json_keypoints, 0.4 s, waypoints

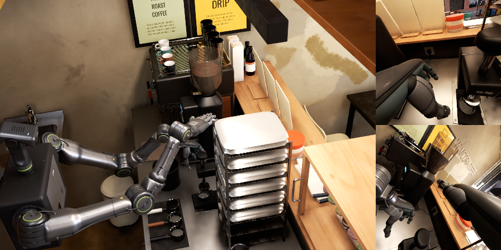R 803 171 419, 23 25 -94, 55 76 34, 33, tips 66 124 88, 32 167 120, 5 183 121, -21 172 116, -47 146 101. L 791 251 191, 16 -36 -92, -91 -42 1, 55, tips 17 -6 148, 18 -105 149, 8 -52 89, -12 -48 78, -26 -47 70. Camera 601 -1402 1652, 8 81 -59, 98 -16 -9
{"right": {"points": [775.8, 141.3, 532.1, 788.6, 151.1, 410.2, 818.0, 191.6, 428.2], "thumb": [66.0, 123.7, 88.4], "index": [31.6, 166.7, 120.4], "middle": [5.2, 182.6, 121.4], "ring": [-20.8, 172.0, 115.9], "little": [-47.3, 145.9, 101.5]}, "left": {"points": [771.6, 294.4, 301.1, 756.5, 235.2, 191.3, 824.6, 266.4, 190.7], "thumb": [17.4, -6.0, 148.0], "index": [18.0, -105.3, 149.1], "middle": [7.6, -52.1, 88.5], "ring": [-11.9, -48.0, 78.4], "little": [-25.7, -46.6, 70.5]}}

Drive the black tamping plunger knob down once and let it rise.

{"right": {"points": [775.7, 141.9, 531.3, 788.8, 152.5, 409.6, 817.6, 192.5, 427.5], "thumb": [66.6, 123.4, 88.4], "index": [32.0, 170.1, 116.1], "middle": [4.8, 182.2, 121.9], "ring": [-20.7, 172.1, 115.8], "little": [-47.2, 145.8, 101.9]}, "left": {"points": [775.0, 297.6, 307.6, 758.8, 239.4, 197.3, 827.4, 270.1, 196.6], "thumb": [17.5, -6.0, 148.0], "index": [18.1, -105.4, 149.1], "middle": [7.7, -52.1, 88.6], "ring": [-11.9, -48.0, 77.8], "little": [-25.6, -46.5, 70.4]}}
